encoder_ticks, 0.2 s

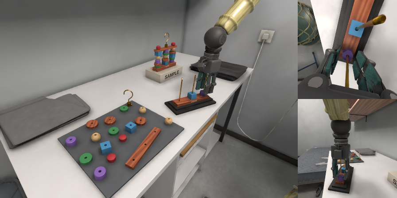R joints 139 47 16 128 -80 -46 0, 558 -325 853, -1 1 -100, 82 -57 -1, 43. Torso joints 612. Camera 457 412 1204, 41 -75 -52, -87 -49 1
3635,2579,2226,3503,1140,1526,2049,43,612

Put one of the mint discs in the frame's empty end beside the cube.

3660,2582,2226,3507,1162,1511,2036,43,613
